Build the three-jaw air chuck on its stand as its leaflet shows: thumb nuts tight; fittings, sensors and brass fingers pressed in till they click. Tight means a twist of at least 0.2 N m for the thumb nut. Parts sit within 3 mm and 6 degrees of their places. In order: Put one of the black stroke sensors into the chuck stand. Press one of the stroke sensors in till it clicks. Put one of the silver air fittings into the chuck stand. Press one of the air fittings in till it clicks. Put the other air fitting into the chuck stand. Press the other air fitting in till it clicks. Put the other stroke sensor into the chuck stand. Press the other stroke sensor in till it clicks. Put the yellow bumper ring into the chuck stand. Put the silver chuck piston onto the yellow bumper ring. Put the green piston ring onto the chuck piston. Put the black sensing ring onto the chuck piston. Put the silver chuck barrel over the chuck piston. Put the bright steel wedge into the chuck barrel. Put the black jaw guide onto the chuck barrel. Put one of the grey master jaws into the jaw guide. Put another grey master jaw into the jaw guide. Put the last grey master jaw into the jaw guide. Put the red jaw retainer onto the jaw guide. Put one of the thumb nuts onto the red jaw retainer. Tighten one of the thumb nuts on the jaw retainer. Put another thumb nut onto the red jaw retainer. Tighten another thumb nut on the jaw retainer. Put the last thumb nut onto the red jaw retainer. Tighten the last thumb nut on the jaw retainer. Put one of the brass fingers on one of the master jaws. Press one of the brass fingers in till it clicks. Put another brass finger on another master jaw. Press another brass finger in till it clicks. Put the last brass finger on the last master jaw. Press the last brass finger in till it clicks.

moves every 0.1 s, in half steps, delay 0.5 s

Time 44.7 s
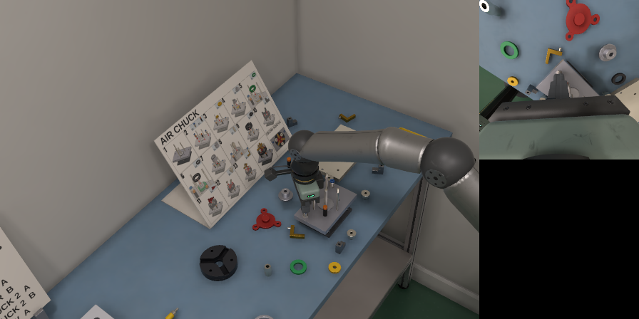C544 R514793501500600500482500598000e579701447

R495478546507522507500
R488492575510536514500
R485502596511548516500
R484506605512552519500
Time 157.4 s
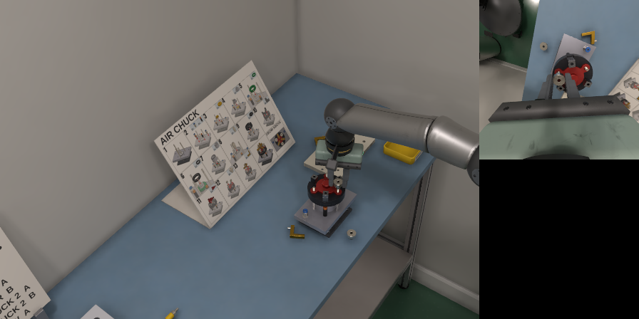C544 R536775505500600500403500525023e599700442

R500502500500546500500e489500488
R500502500500592500500
R500502500501606498500
R500502500500606500500
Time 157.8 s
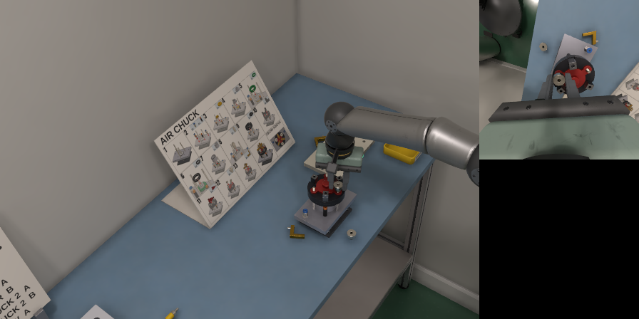C544 R536777505500600500403500525023e599700443

R500502500500606500500
R500502500500606500500
R499502502500606500500
R499502502500604500500
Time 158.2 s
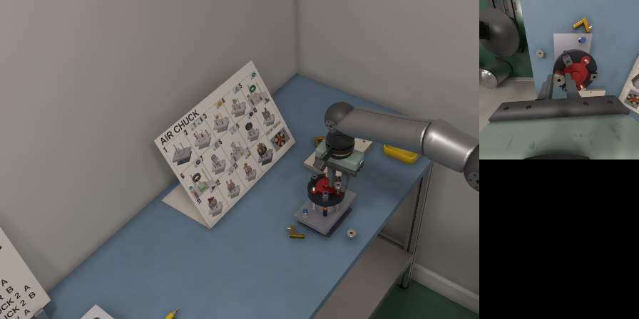C544 R536777505500600500430500572023e596700440

R499502502500604500500
R499502502500606500500e478504482
R499502502500606500500
R499502502500606500500
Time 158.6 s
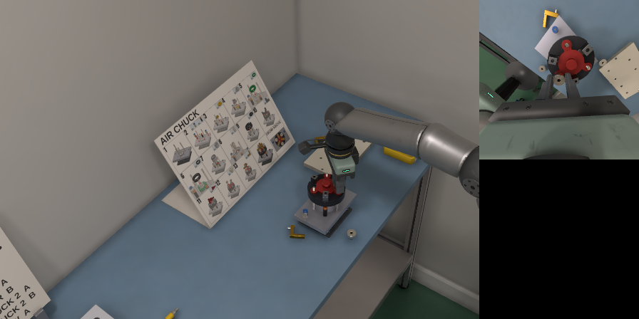C544 R536777505500600500505500600023e593700437

R499502502500606500500
R499502502500604500500
R499502502500604500500
R499502502500606500500
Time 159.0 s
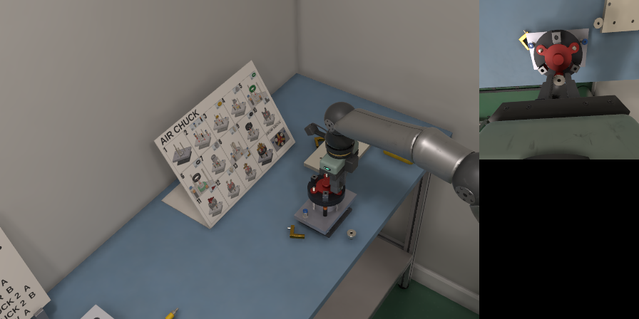C544 R536777505500600500576500565023e589701434

R499502502500606500500e477510481
R499502502500606500500
R499502502501606498500
R500502500501606498500
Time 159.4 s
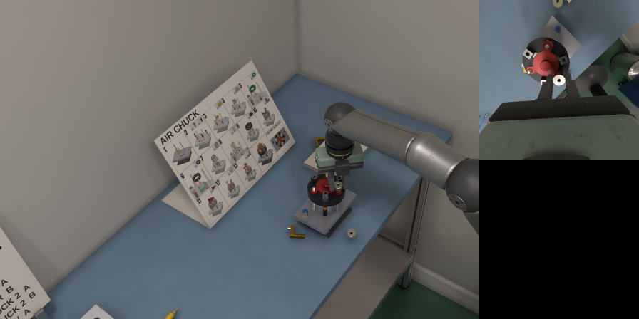C544 R536777505500600500599500489023e586702431

R500502500502604501500
R500502500500604500500
R500502500500606500500
R500502500500598500500e473518483
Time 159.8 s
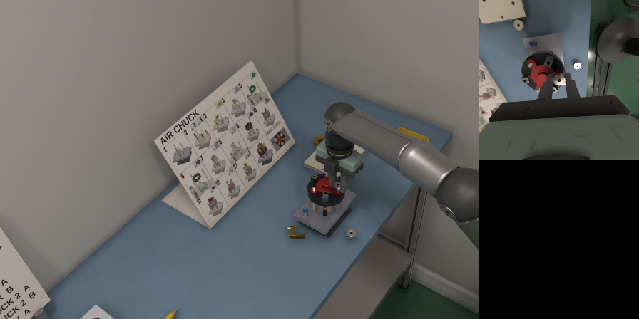C544 R536777505500600500560500420023e581704428

R500502500500560500500
hold
hold
R500502500501500498500
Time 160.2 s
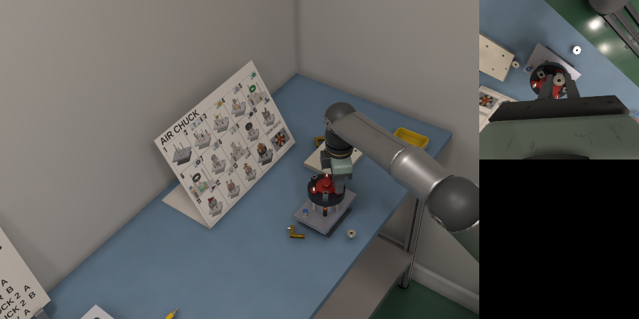C544 R536777505500600500483500402023e577707425

hold
hold
R500502500500500500510
R500502500500500500509
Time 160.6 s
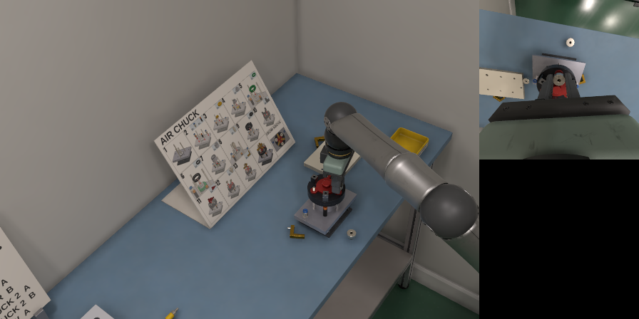C544 R536777505500600500457500410023e574709423

hold
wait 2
R500498500
R500498500500492500500
R500498500500456500500
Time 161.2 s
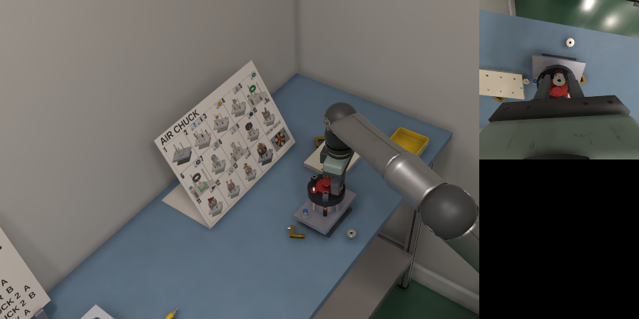C544 R536777505500600500457500410032e574709423

R500498500500418500500
R502500501500402500500
R500500500500400500500
R500500500500400500500
R500500500500398500500
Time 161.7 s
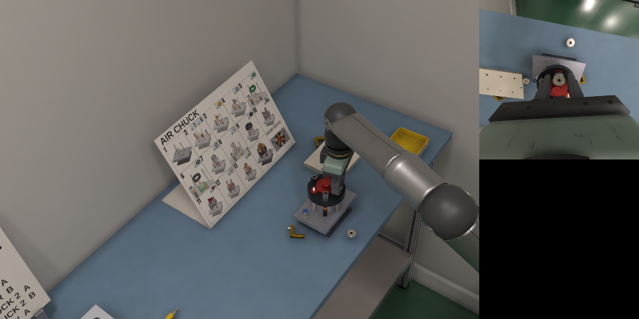C544 R536777505500600500464500407032e575708424

R500500500500398500500
R500500500500400500500
R500500500500400500500e513496510
R500500500500400500500
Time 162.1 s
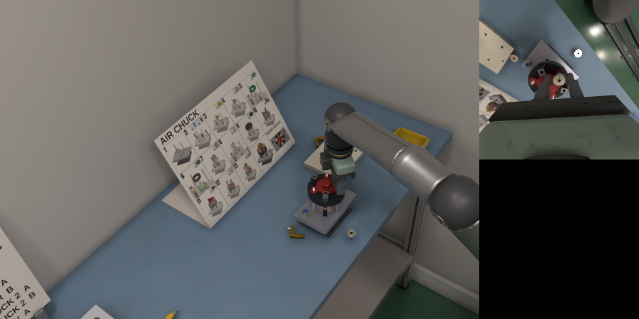C544 R536777505500600500537500407032e581704427

R500500500500400500500
R502500501498400499500
R500500500499398497500
R500500500500400500500
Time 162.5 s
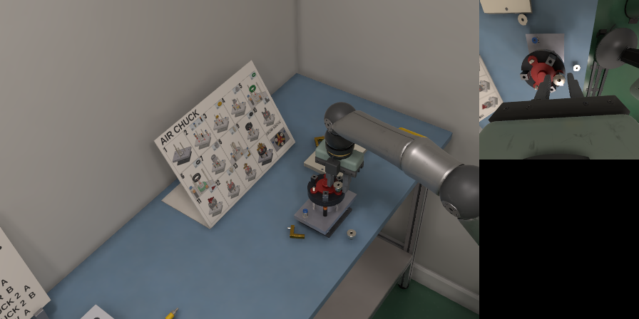C544 R536777505500600501592500460032e585703430

R500498500500400500500
R500500500500398500500
R500500500500398500500
R500500500500400500500
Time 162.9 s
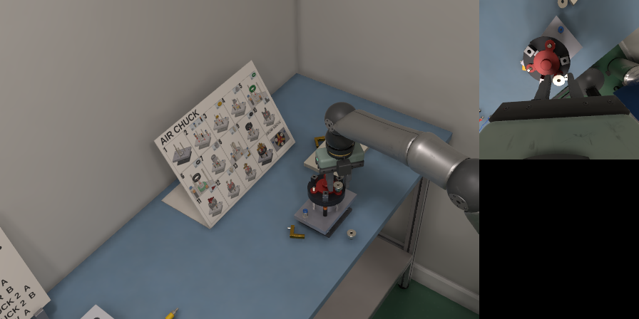C544 R536777505500600500593500537032e589701433

R500500500500400500500e509498508
R500500500500400500500
R500500500500400500500
R500500500500400500500
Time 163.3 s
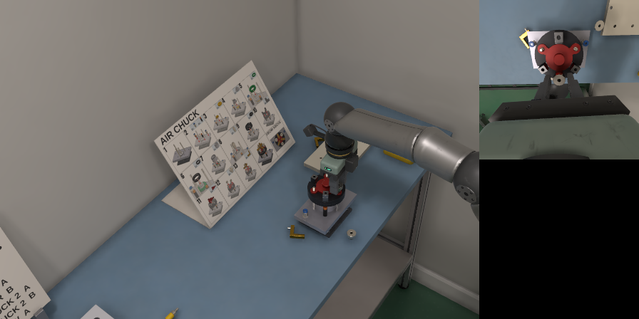C544 R536777505500600500540500592032e593700436

R500500500500400500500
R500500500500398500500
R500500500500398500500
R500500500500400500500
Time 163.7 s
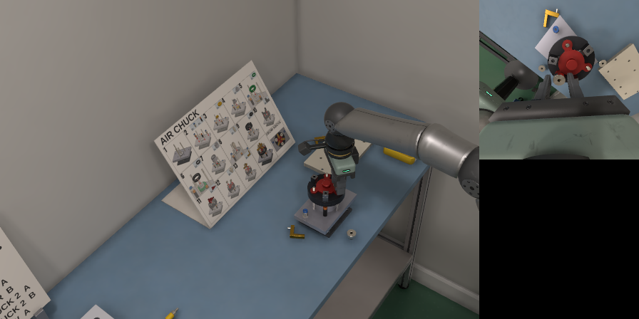C544 R536777505500600500464500593032e595700439

R500500500500400500500
R500500500500406500500
R500500500500442500500
hold
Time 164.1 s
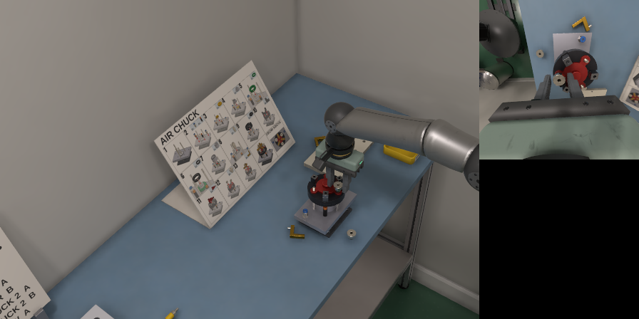C544 R536777505500600500409500541032e599700442

R500500500500498500500
R500500500500500500481
hold
hold
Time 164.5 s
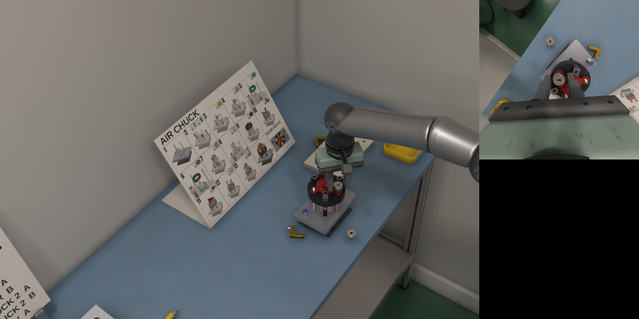C544 R536777505500600500404500471032e601700445

hold
R500500500500508500500
R500500500500546500500e489498488
R500500500500584500500
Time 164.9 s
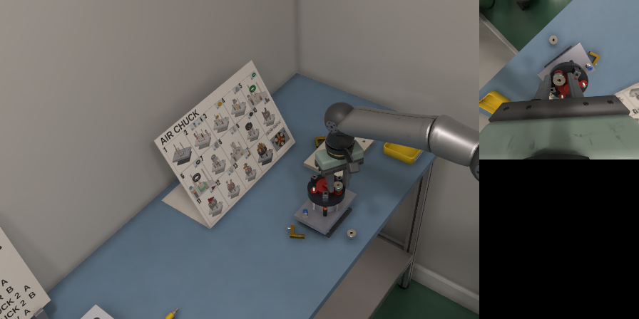C544 R536777505500600500405500468024e601700445

R500500500500600500500
R500500500500604500500
R500500500500604500500
R500500500500604500500
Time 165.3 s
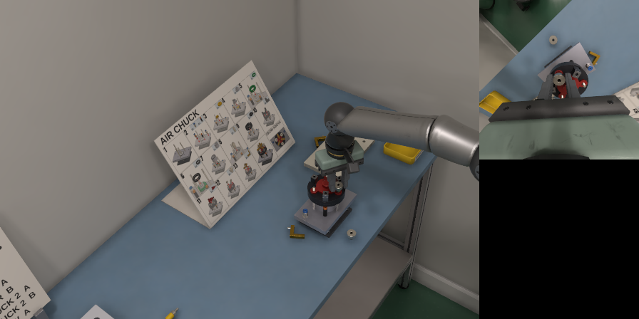C544 R536777505500600500403500475024e600700444

R500500500500604500500
R500500500500604500500
R500500500500604500500
R500500500500604500500e481502481
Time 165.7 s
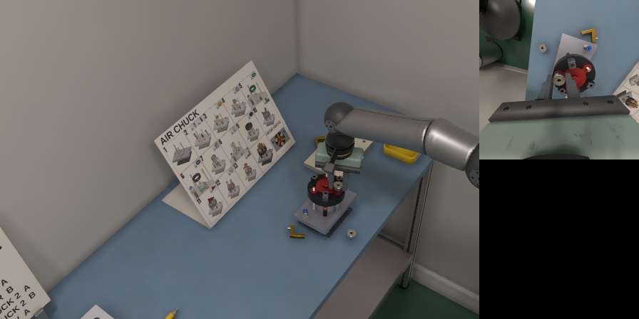C544 R536777505500600500413500550024e597700441

R500500500500604500500
R500500500501604498500
R500500500500604500500
R500500500500604500500
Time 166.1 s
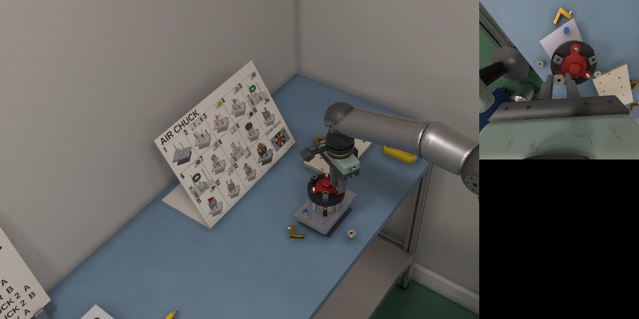C544 R536777505500600500475500597024e594700438

R500500500500606500500
R500500500500606500500
R500500500500604500500
R500500500500604500500
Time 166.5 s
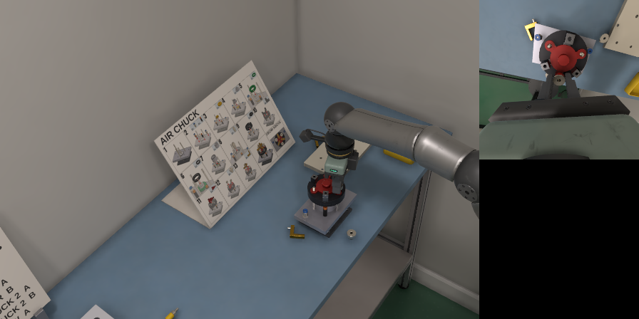C544 R536777505500600500553500585024e591701435

R500498500501604498500e477510481
R500498500501602498500
R500498500500604500500
R500498500500604500500
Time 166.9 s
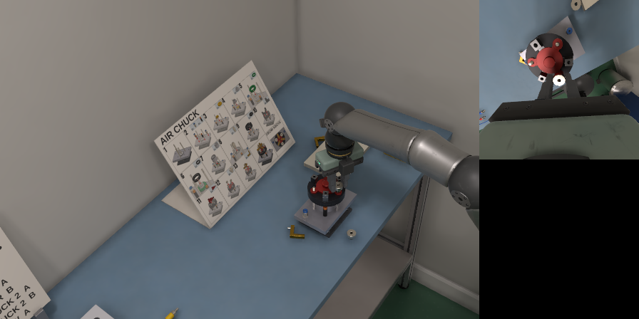C544 R536777505500600500598500520024e587702432

R500498500500604500500
R500498500502604501500
R500498500500604500500e474514481
R500498500500604500500
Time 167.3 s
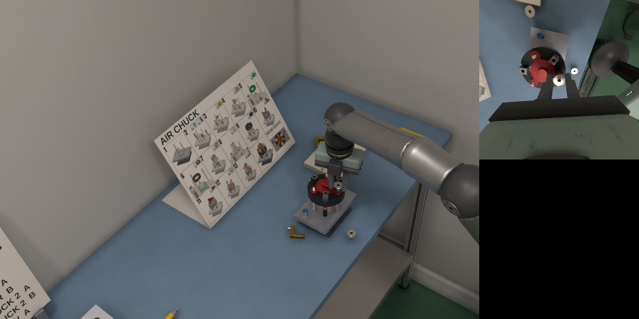C544 R536777505500600500582500443024e583704429

R500498500501604498500
R500498500501598498500
R500498500500560500500
hold
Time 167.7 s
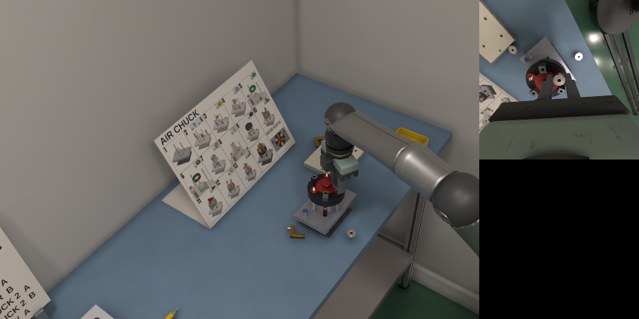C544 R536777505500600500516500401024e578706425

hold
hold
hold
hold
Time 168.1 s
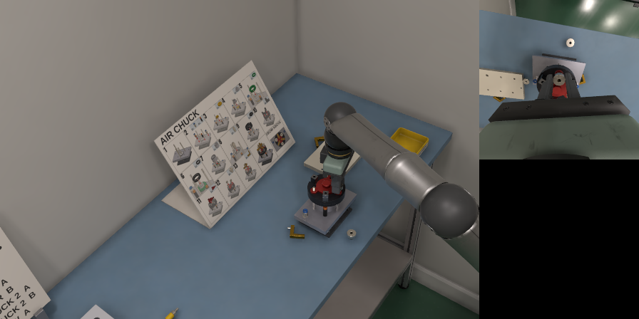C544 R536777505500600500445500417024e573709423

hold
R500496500
hold
hold
R500496500502500501510
R500496500502500501509
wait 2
R500502500498476499500
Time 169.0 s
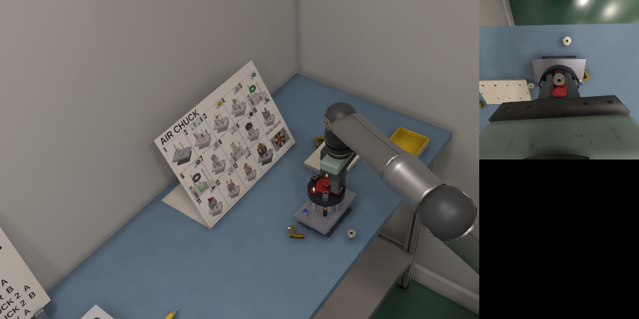C544 R536777505500600500442500418024e573709423

R500502500499434497500
R500500500500406500500
R500498500500396500500
R500500500500396500500e520488510
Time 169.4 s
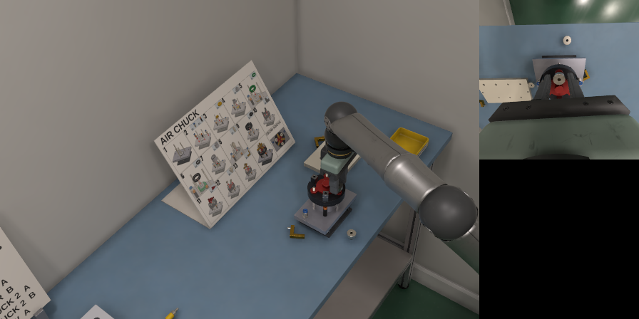C544 R536777505500600501442500418033e574709423

R500500500500396500500
R500500500500396500500
R500500500500396500500
R500500500500396500500
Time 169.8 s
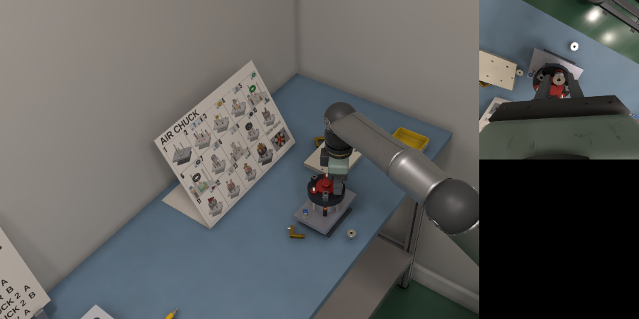C544 R536777505500600500503500400033e578706426

R500498500500396500500
R500500500498396499500
R500500500498396499500
R500500500500398500500e513496510
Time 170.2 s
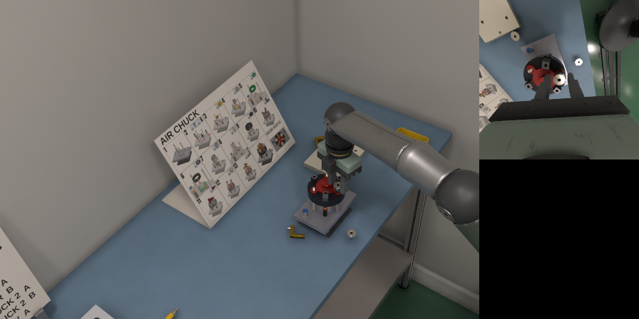C544 R536777505500600501574500433033e583703428

R500500500500396500500
R500500500500396500500
R502500501500396500500
R498500499500396500500
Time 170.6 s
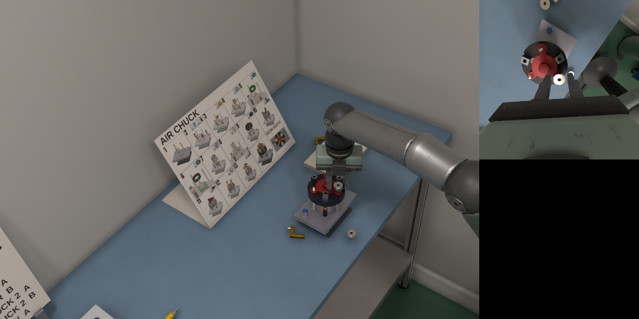C544 R536777505500600500600500508033e587702432

R498500499500396500500
R500500500500396500500
R502500501500396500500
R500500500500396500500
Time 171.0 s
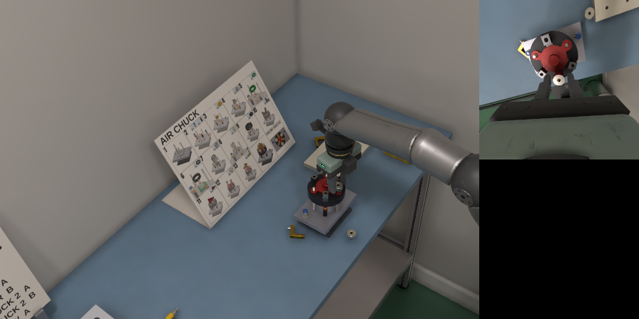C544 R536777505500600500564500577033e591701435

R500498500500396500500e507500507
R500500500501396498500
R498500499500396500500
R502500501500396500500
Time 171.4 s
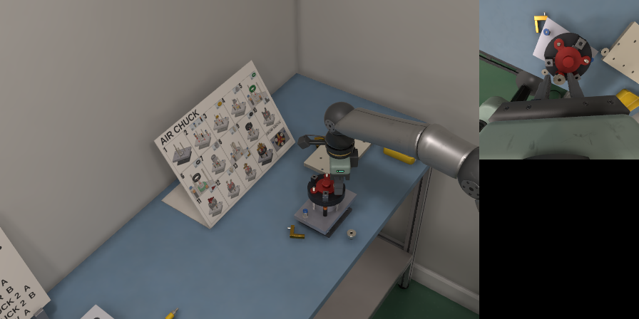C544 R536777505500600500488500599033e594700438

R502500501500396500500
R500500500500396500500
R500500500500396500500
R498500499500420500500
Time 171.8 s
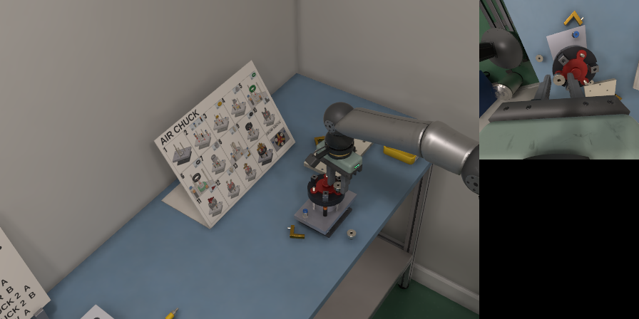C544 R536777505500600500420500560033e597700440

R500500500500464500500
R500500500500492500500
hold
R500500500500500500480
